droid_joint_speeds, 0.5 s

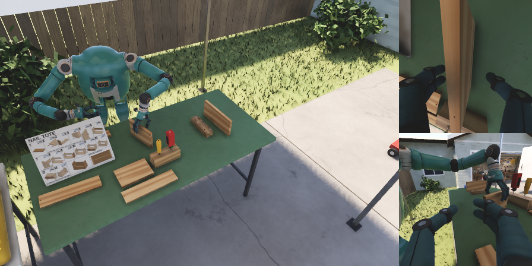R joints 45 53 -27 110 138 -49 14, 423 -37 185, -7 100 -1, 100 7 0, 28, tips 0 -23 146, 12 22 147, -12 22 147. L joints 82 65 -51 90 87 -84 -13, 576 234 106, 12 -19 -98, -56 80 -22, 76, tips 0 47 146, 12 -45 147, -12 -46 147. Torso joints 421. Base. Camera 1979 221 1359, -70 21 -68, 25 97 5

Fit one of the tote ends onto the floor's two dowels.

[0.00, 0.00, 0.00, 0.00, 0.00, 0.00, 0.00, 0.78, 0.000, 0.000, 0.000, 0.000, 0.000, 0.000, 0.000, 0.000, 0.000, 0.25, -0.27, -0.20, -0.30, -0.10, -0.38, 0.03, 0.51, 0.000, -0.010, 0.000, 0.000, 0.013, 0.000, 0.000, 0.012, 0.000, 0.000, 0.000, 0.000, 0.000]
